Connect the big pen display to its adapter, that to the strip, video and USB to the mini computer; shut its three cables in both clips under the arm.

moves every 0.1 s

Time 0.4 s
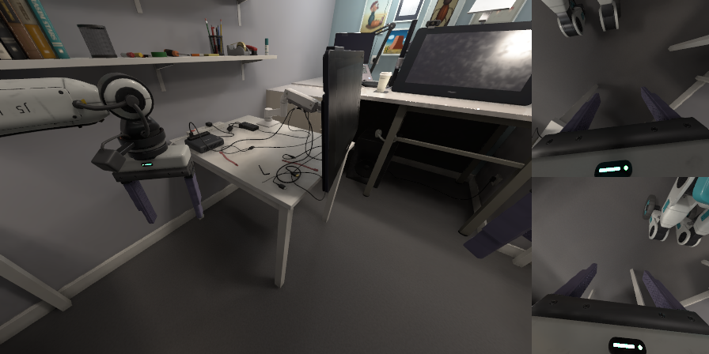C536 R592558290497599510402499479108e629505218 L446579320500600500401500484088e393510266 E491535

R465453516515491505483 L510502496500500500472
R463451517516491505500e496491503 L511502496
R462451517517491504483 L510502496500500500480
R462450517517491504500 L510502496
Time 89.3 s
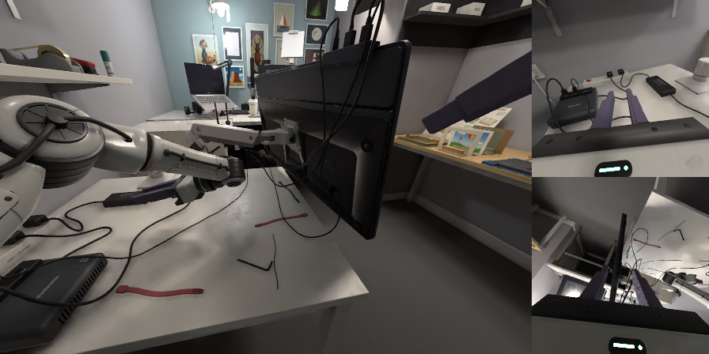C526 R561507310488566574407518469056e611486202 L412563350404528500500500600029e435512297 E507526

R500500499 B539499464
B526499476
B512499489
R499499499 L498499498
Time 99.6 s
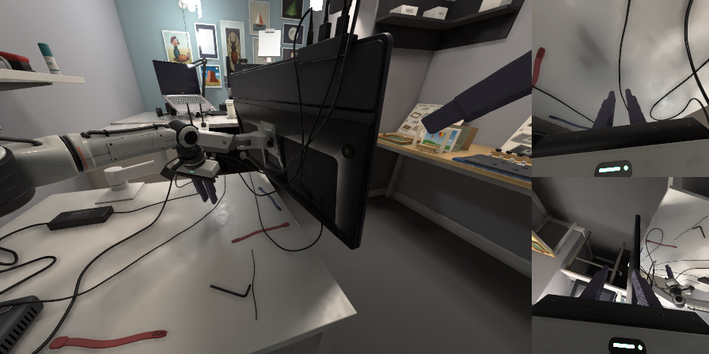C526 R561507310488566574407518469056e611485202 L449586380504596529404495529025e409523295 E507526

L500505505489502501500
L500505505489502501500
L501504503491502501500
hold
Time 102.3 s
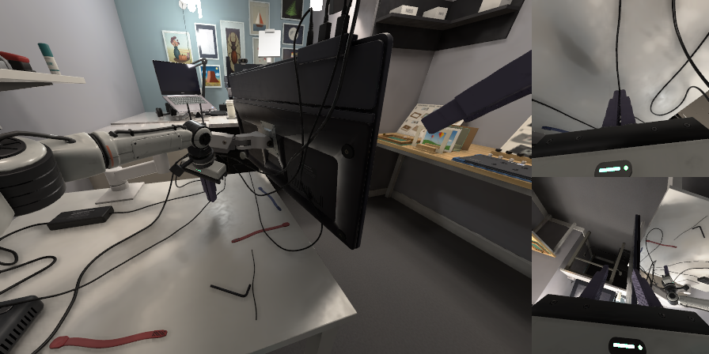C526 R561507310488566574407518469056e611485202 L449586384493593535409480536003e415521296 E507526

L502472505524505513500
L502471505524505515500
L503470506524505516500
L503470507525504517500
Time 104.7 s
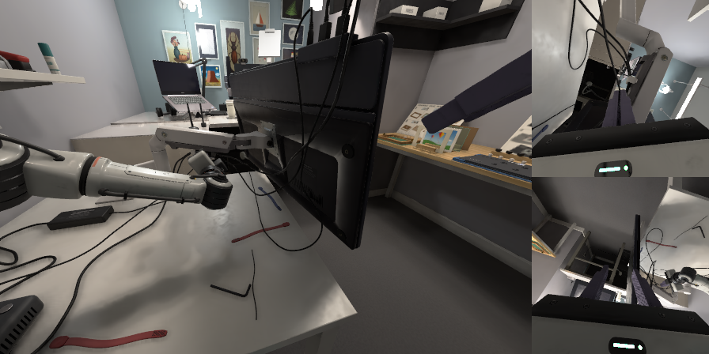C526 R561507310488566574407518469056e611485202 L445550393463503593455412485003e410520294 E507526

L492499508
L495500511
L498500513
L499501511499503501500
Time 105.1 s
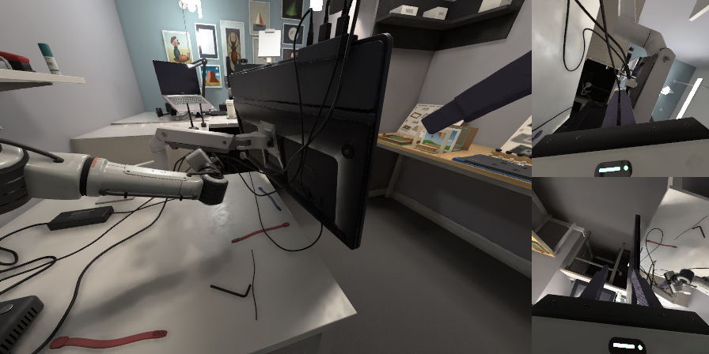C526 R561507310488566574407518469056e611485202 L443550398463503593455412485003e410521295 E507526

L499503507498506500500
L496507504497509494500
L496511502497512486500
L495513500498511477500e468507484
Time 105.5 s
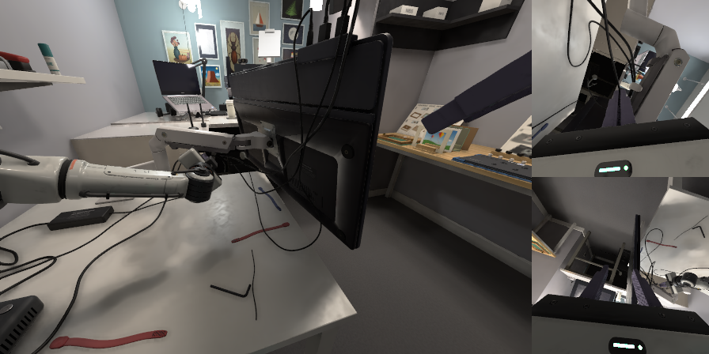C526 R561507310488566574407518469056e611485202 L442553400476509597445417494003e402523291 E507526

L495514498499508470500e470511484
L496513497498506465500e473514485
L496514497497505463500e474515484
L498513497498503463500
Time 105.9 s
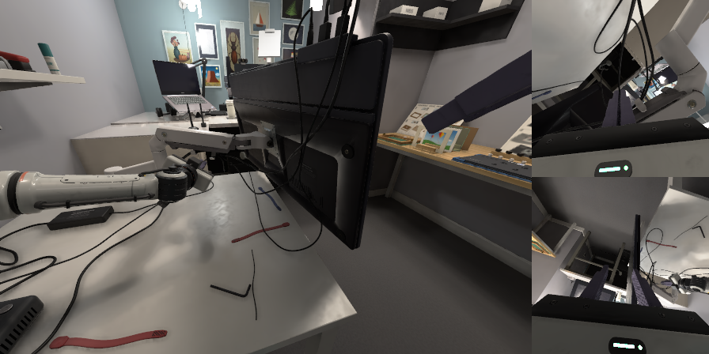C526 R561507310488566574407518469056e611485202 L440558399493520598411454503003e390528284 E507526

L499511498498500467500
L499506499499500481500
L499502500500500494500
hold
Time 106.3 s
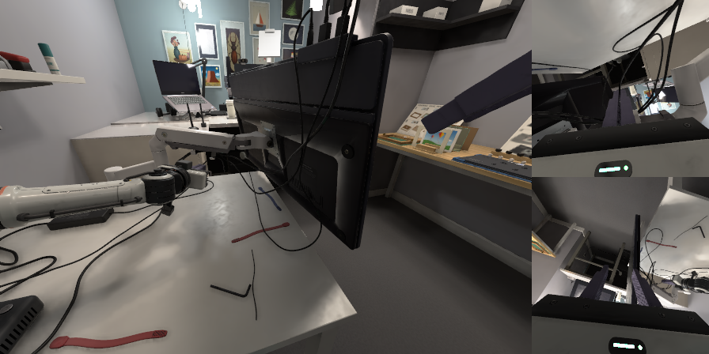C526 R561507310488566574407518469056e611485202 L439561398500522597401484504003e385533281 E507526

hold
hold
hold
hold
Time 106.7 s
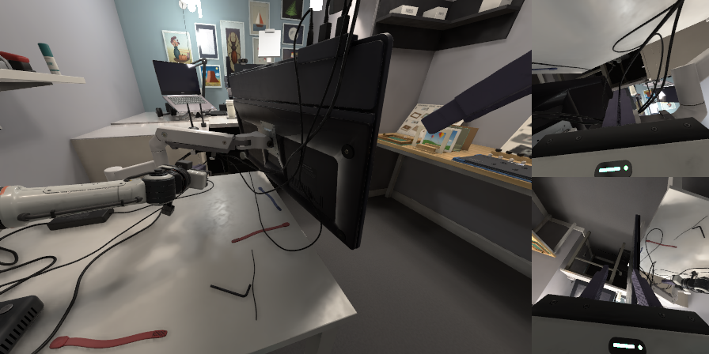C526 R561507310488566574407518469056e611485202 L439561398500522598401484504003e386533282 E507526

L500500500500500500539
hold
hold
hold
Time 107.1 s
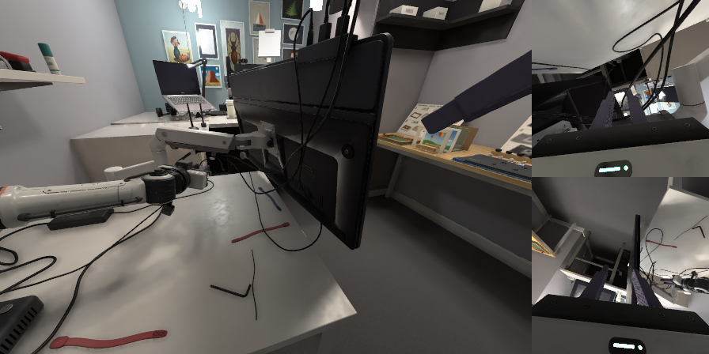C526 R561507310488566574407518469056e611485202 L439561398500522598401484504040e386533282 E507526

hold
hold
L500500502500499499500
L502498509499499495500
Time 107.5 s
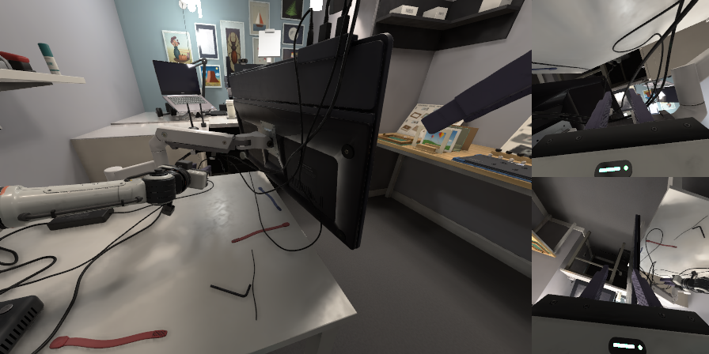C526 R561507310488566574407518469056e611485202 L439561398500522598401485503042e386533282 E507526

L504497517499499492500
L504497524
L501497524e515497512
L501495513e509494506
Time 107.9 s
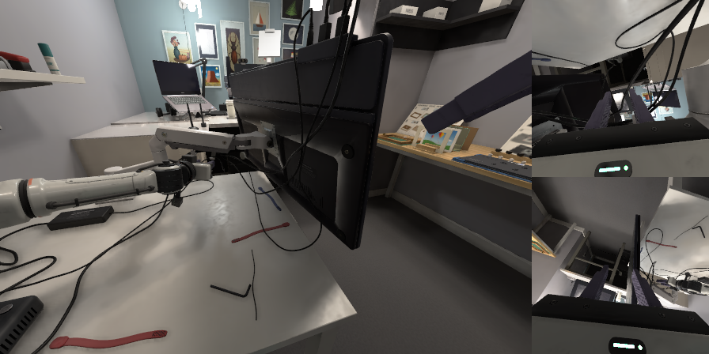C526 R561507310488566574407518469056e611485202 L440560408500523597400492502042e391533286 E507526

L501494501
L500495492
L500494487
L500494486
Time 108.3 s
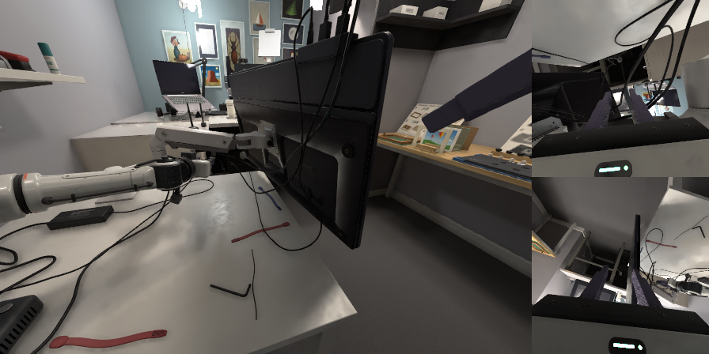C526 R561507310488566574407518469056e610485202 L441557405500523597400491502042e390531285 E507526

L501493486
L501491487
L501490488
L501490491
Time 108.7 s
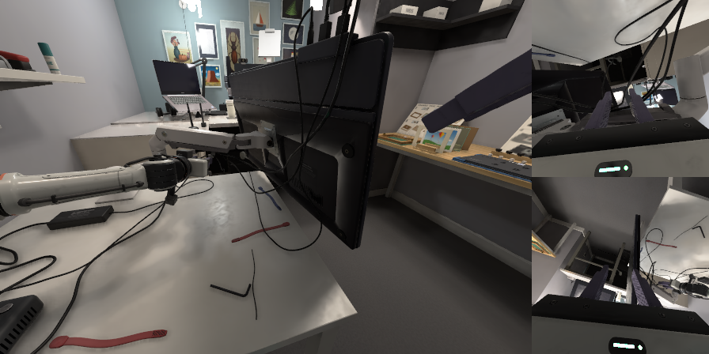C526 R561507310488566574407518469056e611485202 L441554399500523597400491502042e387530282 E507526

L501492494
L502494496
L501498497
L501501492
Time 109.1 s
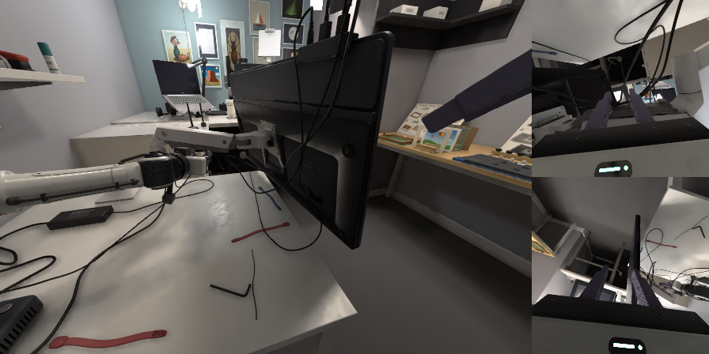C526 R561507310488566574407518469056e611485202 L441552397500523597400491502042e386529281 E507526

L500502486501500499500
L498501480e491499491
L500497478
L501490480
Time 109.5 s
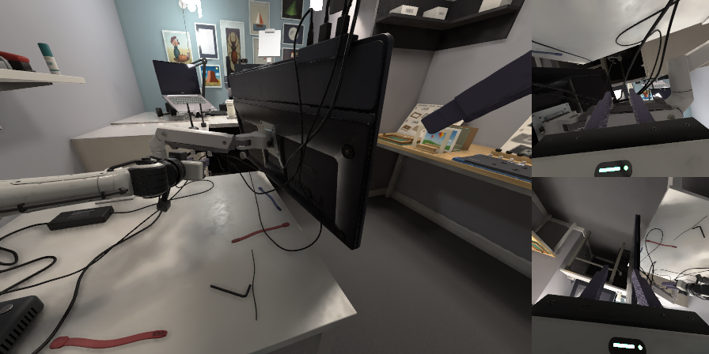C526 R561507310488566574407518469056e611485202 L441552389500522597400492502042e382529277 E507526

L501488486
L500492493
hold
hold
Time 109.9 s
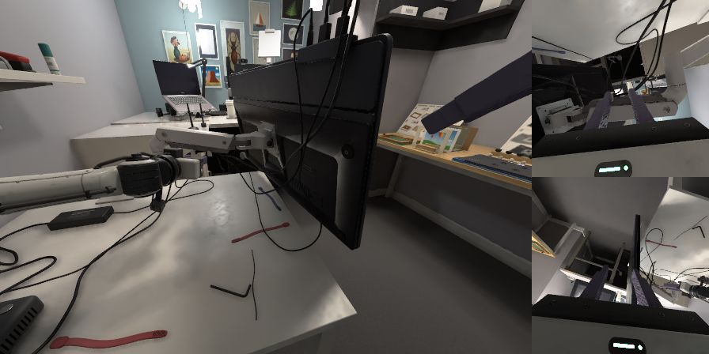C526 R561507310488566574407518469056e611485202 L441549385500523597400492502042e381529275 E507526

hold
L499500501499500500491
L491499505496500500500
L483497509493500500486
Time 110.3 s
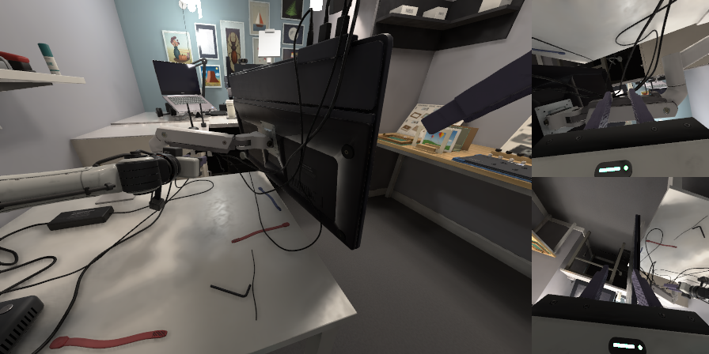C526 R561507310488566574407518469056e611485202 L440548386500525597400492502041e380528275 E507526

L483497511493500500500
L488497513495500500500
L495499515497500500500
L499500516
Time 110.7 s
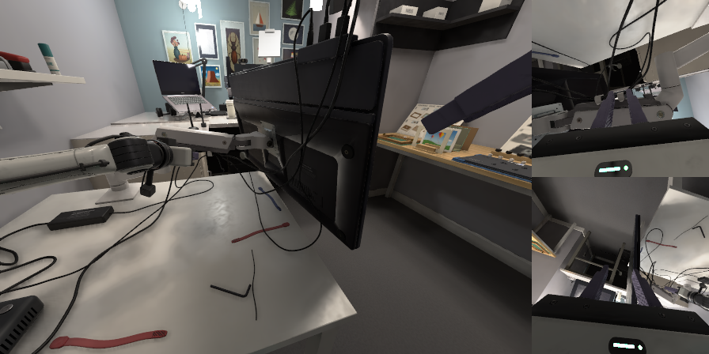C526 R561507310488566574407518469056e611485202 L434547392500533594400493503028e381526275 E507526

L500500510
hold
L500500500
hold
hold
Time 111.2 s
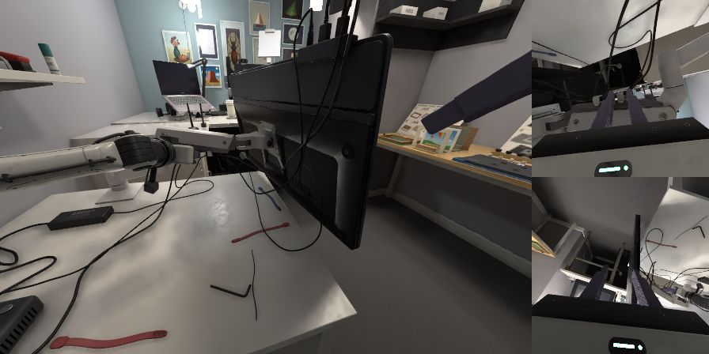C526 R561507310488566574407518469056e611485202 L434547395500533594400493503028e382526277 E507526

hold
L499500500500500500497
hold
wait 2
L500500500500500500497
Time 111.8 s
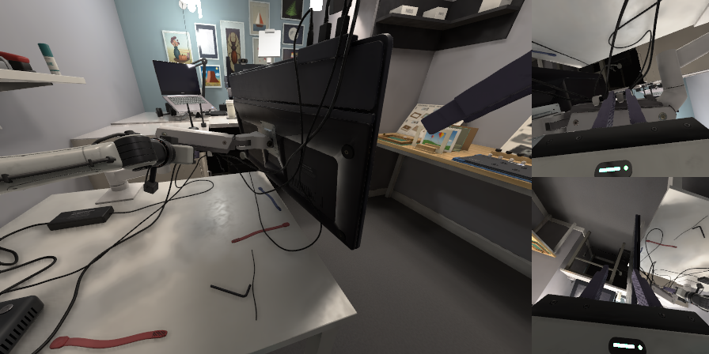C526 R561507310488566574407518469056e611485202 L434547395500533594400493503025e382526277 E507526

hold
L500500500500500500497
hold
L500500500500500500497
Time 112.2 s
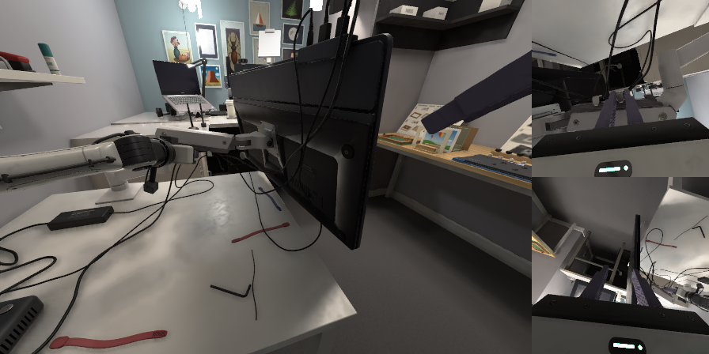C526 R561507310488566574407518469056e611485202 L434547395500533594400493503019e382526277 E507526

hold
L499500500500499500497
hold
L499500500501500500497
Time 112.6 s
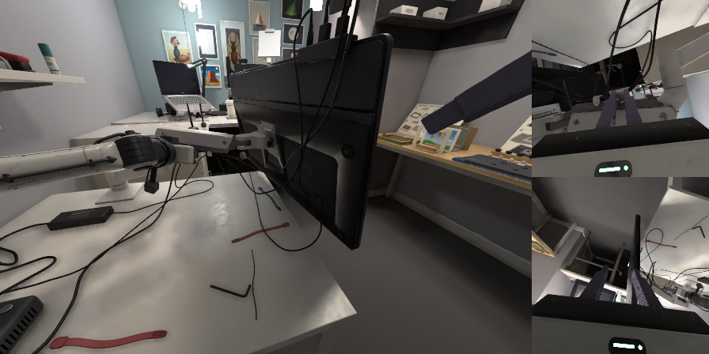C526 R561507310488566574407518469056e611485202 L434547395500533594400493503016e382526277 E507526

L499500500501500500497e500497499
L499500500500500500497
hold
L499500500500499500497
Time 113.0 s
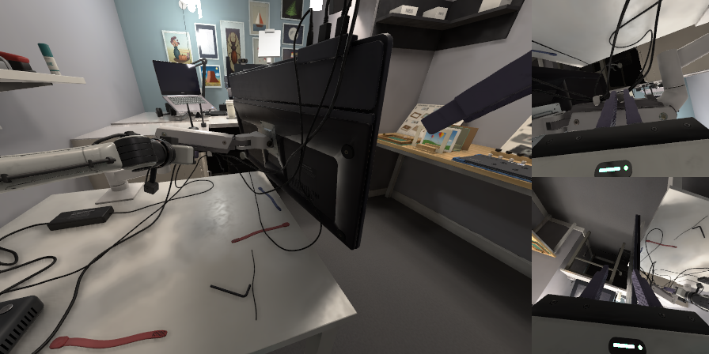C526 R561507310488566574407518469056e611485202 L434547395501532595400493503016e382525276 E507526

hold
hold
L497504502507500501500
L496508503514500501497
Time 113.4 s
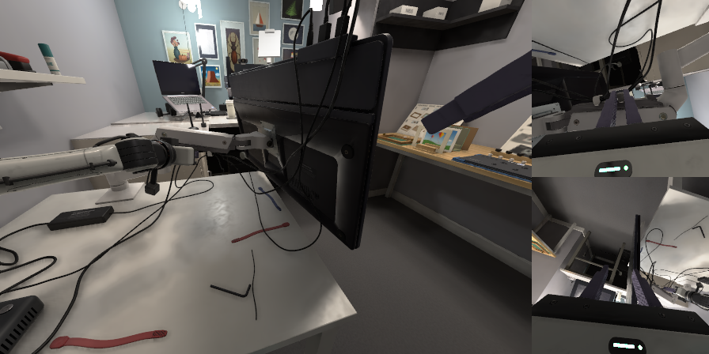C526 R561507310488566574407518469056e610485202 L434548395501528596400492503017e382527276 E507526

L496510505516499501500
L496512506514499501500
L496509507515499500500
L495508507515499500500
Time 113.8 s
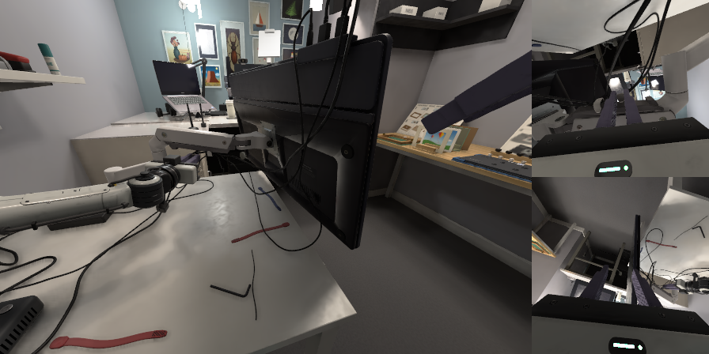C526 R561507310488566574407518469056e610485202 L434551398501503600400492502017e381538278 E507526

L495507508515498500500
L495507507514498500511e509517509
L495505504508499500500
L495503502
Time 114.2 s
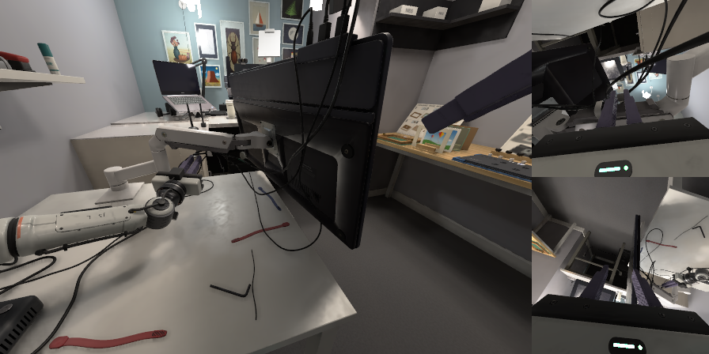C526 R561507310488566574407518469056e610485202 L434553400501482598400492500025e384545281 E507526

L498502500499499500500
L500502500498499500500
L499509499492500500500
L499516496485500500500
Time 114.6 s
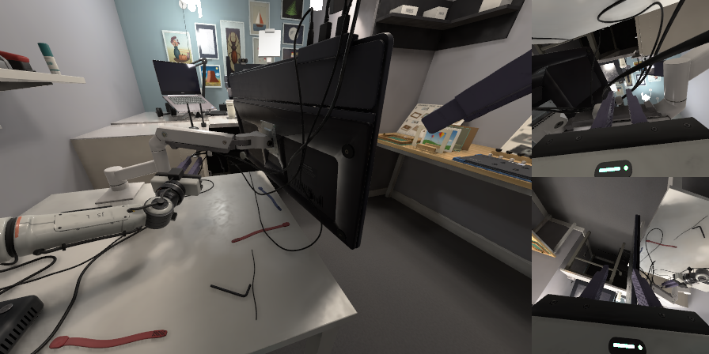C526 R561507310488566574407518469056e611485202 L433555400500488599400492499028e383544280 E507526

L499515487483500500500
L500508478484500501500
L500499470484500501500
L501493467485500500500e487480482
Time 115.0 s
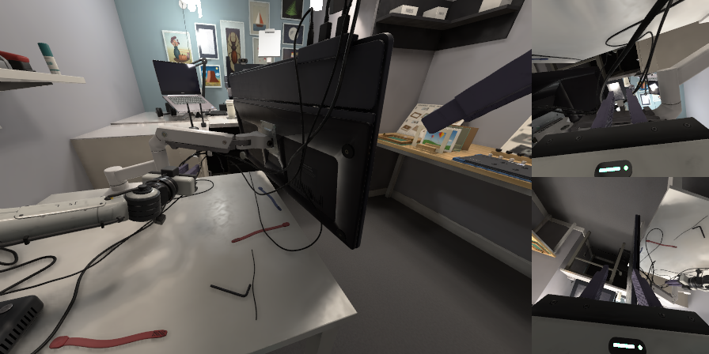C526 R561507310488566574407518469056e611485202 L433558391500513599400491501028e378538274 E507526

L503487471490497500500e494482490
L505484479497494501500e503486501
L514488489501492502500e514492516
L520493497503490502500e523496527
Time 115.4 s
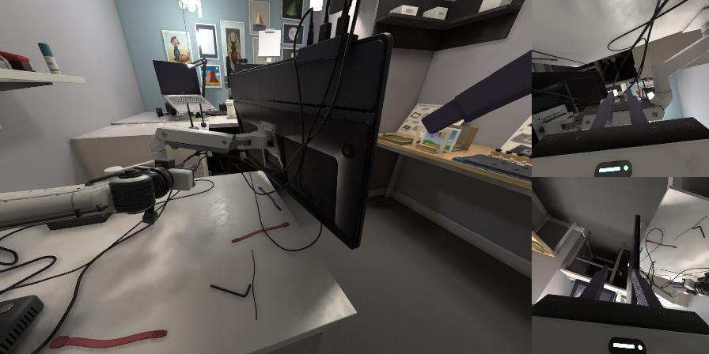C526 R561507310488566574407518469056e611485202 L436553381493520598401490495028e379532274 E507526

L514497500503493501500e518497520
hold
L500499500
hold
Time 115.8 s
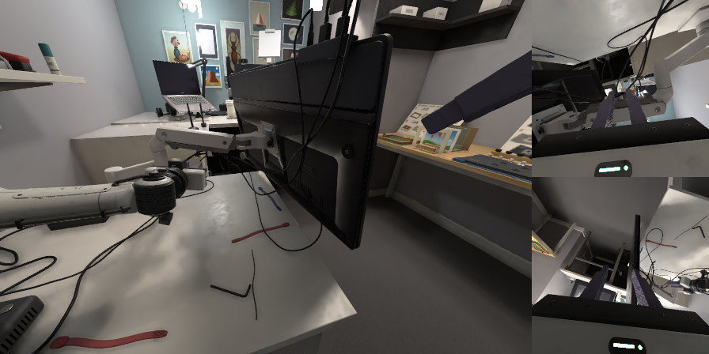C526 R561507310488566574407518469056e611485202 L439552381486517598401489488028e384531279 E507526

hold
hold
hold
hold
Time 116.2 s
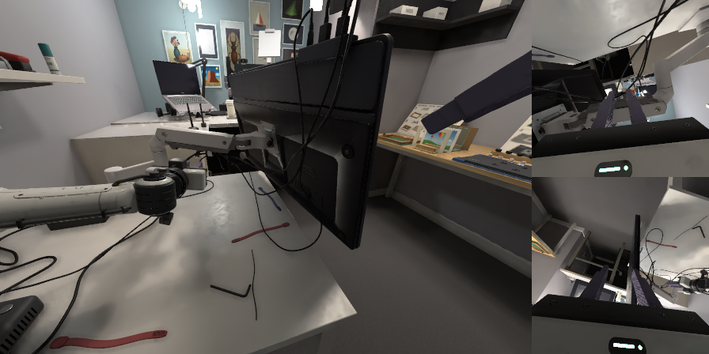C526 R561507310488566574407518469056e611485202 L440552381487517598401489488028e384531279 E507526

L500503510499501507500
L501506520498503514500
L502507523498503516500
L501506521498503515500
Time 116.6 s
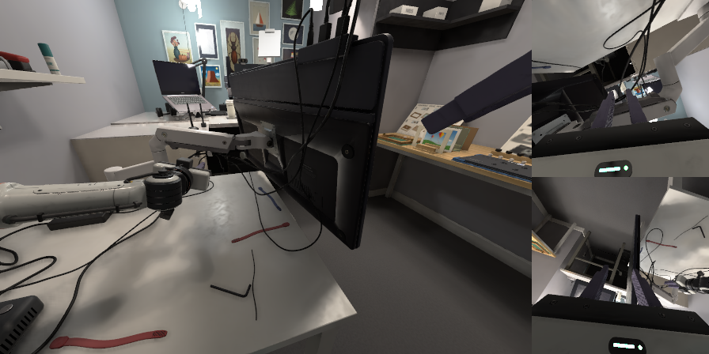C526 R561507310488566574407518469056e611485202 L440554388486517598404473492028e387531282 E507526

L501504513499502510500
hold
hold
L500500499500500499472
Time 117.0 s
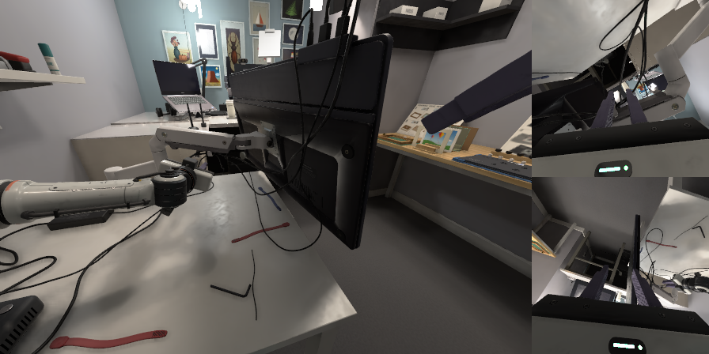C526 R561507310488566574407518469056e611485202 L440555392487517598407464494028e388531284 E507526

hold
hold
hold
hold
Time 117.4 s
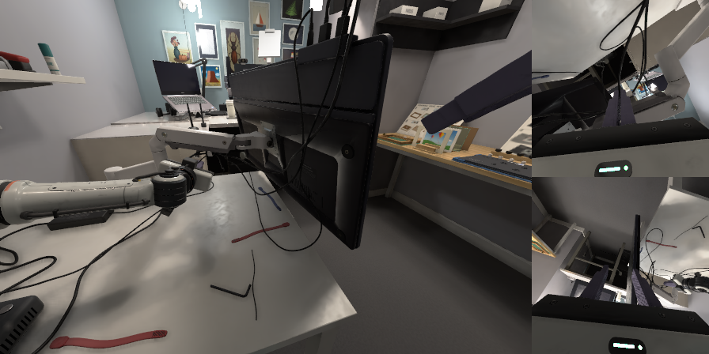C526 R561507310488566574407518469056e611485202 L440555392487517598407465494003e388531283 E507526

hold
hold
hold
hold
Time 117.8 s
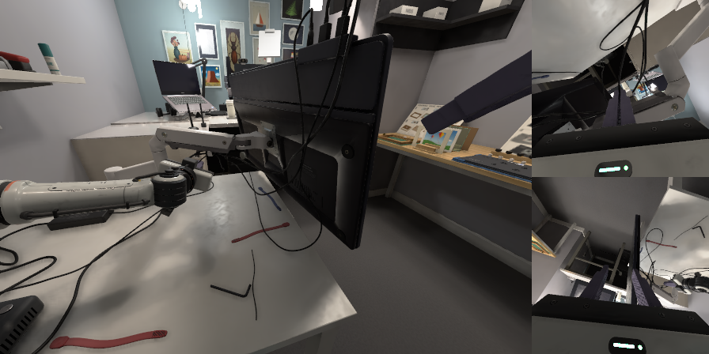C526 R561507310488566574407518469056e611485202 L440555391487517598407465494003e388531283 E507526

hold
hold
hold
hold
